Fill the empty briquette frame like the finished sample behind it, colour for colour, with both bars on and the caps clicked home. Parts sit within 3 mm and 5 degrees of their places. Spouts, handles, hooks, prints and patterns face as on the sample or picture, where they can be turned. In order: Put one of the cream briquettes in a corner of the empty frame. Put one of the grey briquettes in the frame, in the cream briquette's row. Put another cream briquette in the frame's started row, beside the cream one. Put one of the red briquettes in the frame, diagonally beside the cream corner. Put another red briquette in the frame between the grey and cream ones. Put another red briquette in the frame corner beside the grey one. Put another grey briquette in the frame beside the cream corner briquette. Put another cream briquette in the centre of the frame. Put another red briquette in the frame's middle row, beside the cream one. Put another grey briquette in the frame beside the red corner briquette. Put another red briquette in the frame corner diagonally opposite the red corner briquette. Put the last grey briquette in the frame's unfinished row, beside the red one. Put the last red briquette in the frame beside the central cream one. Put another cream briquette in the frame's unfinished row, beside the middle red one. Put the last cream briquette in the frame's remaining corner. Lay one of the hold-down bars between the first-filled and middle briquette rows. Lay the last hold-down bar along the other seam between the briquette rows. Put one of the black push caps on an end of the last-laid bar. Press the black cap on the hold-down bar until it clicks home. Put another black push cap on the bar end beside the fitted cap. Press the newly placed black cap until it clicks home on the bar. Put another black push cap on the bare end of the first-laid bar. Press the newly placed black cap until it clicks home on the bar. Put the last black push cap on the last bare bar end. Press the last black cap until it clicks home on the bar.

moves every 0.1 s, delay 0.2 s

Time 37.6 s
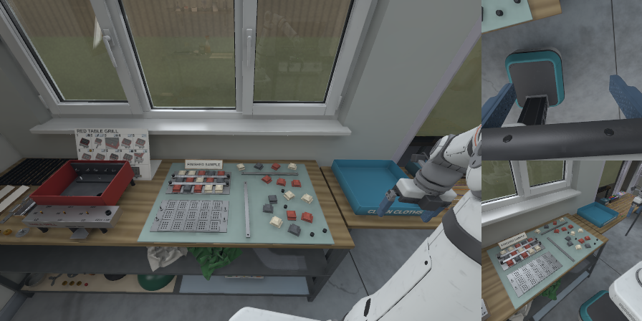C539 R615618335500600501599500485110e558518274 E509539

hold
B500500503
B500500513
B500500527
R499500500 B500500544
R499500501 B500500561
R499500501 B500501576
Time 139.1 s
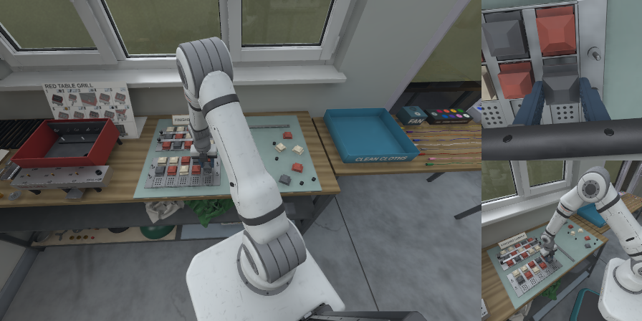C552 R456684386500600500600500505039e479546347 E473552

R500505499
R500502500
R500500500500500500510
R500500500500500500508
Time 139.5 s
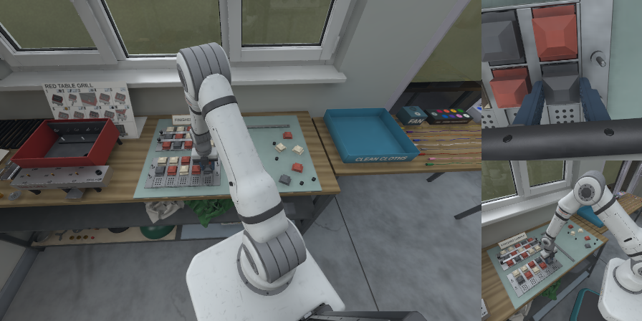C552 R456688386499600501600501505039e478547348 E473552

hold
hold
hold
hold
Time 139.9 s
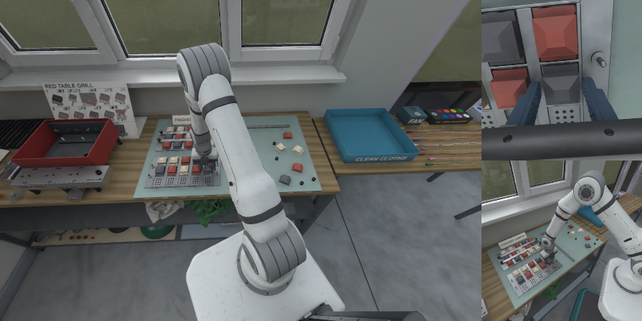C552 R456688387499600501600501505047e478548348 E473552

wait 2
R500495500
R502488500
R510480500500497500500
R522477500500493500500
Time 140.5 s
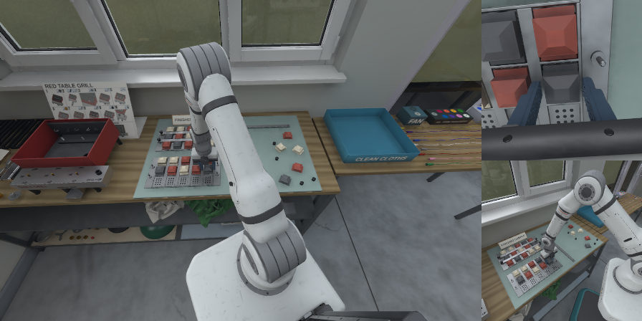C552 R456686387499600501600501505047e479546347 E473552

R538480501500488500500
R549487501500485500500
R555492501499483499500
R557494500499483499506
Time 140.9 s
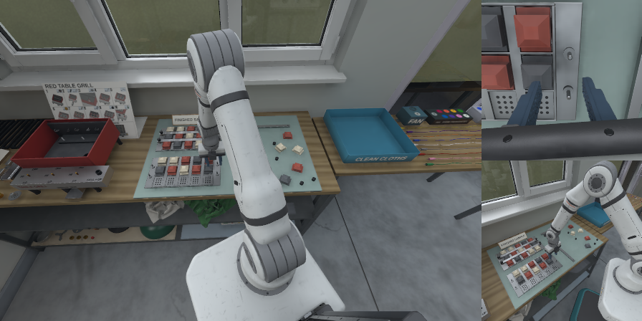C552 R467678387499600501598501517047e485540344 E473552

R557495500500482500500
R557496501500482500500
R557496502500482499500
R557497501500483499500
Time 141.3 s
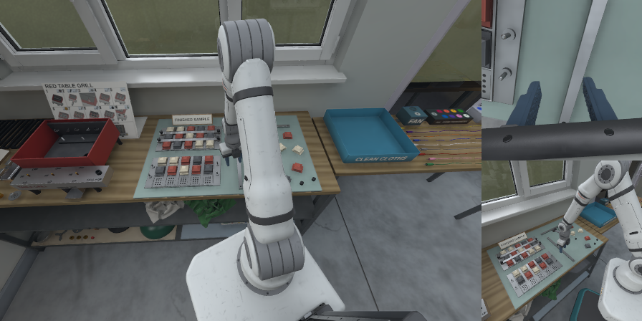C552 R493676388499600501590501544053e503536345 E473552

R557498501500482500500
R557499501500482500500
R557500501500482499500
R556501501500483499500
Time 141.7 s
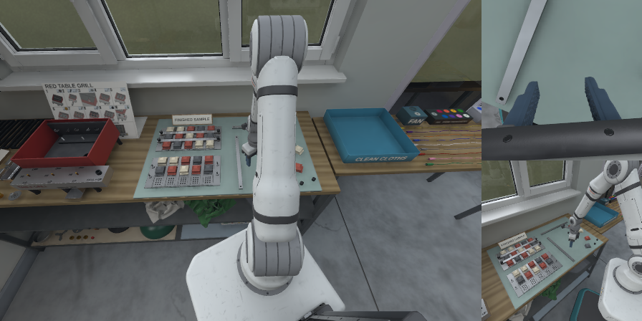C552 R514675388499600500578501563053e514535345 E473552

R557503501500482499500
R557504501500482500500
R557505501500482500500
R555506501500483499500
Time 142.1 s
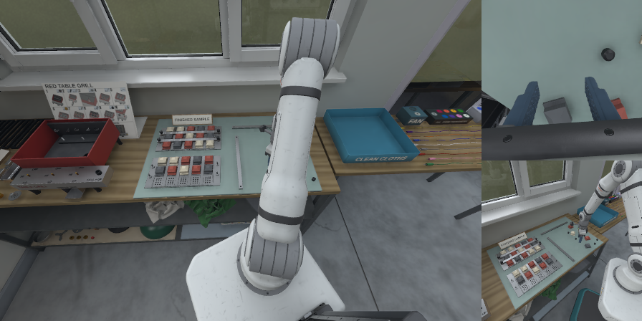C552 R541676389499600500557500582053e531537345 E473552

R549507501500485499500
R541506501500487499500
R529504500500491500500
R519502500500494500500
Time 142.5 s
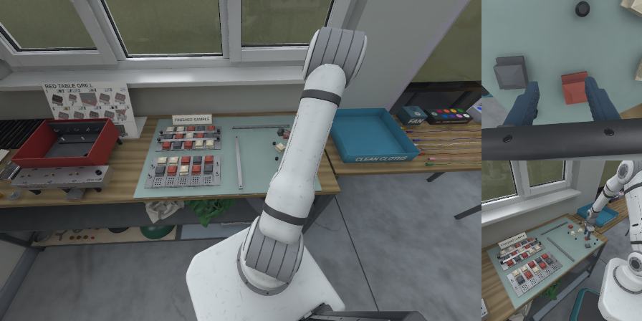C552 R561679389500600500538500592053e543541345 E473552

hold
hold
R500500500
R500500500
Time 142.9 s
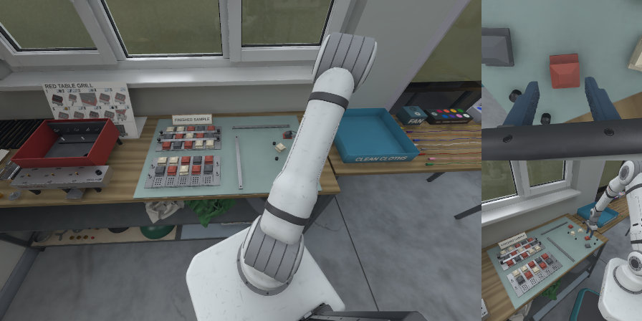C552 R566679390499600500533500594053e546542345 E473552

hold
R500503502
R501507503
R501514503
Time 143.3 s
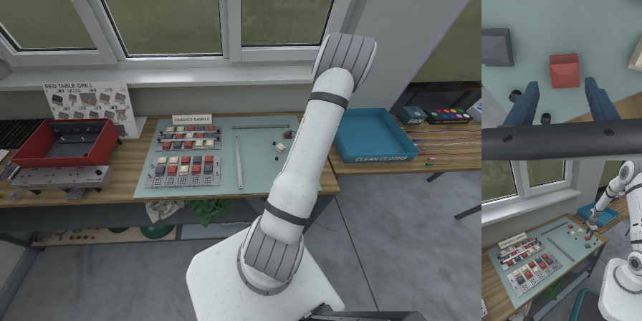C552 R566680390500600500533500594053e547542346 E473552

R501518502
R500518501
R500515500
R500510500
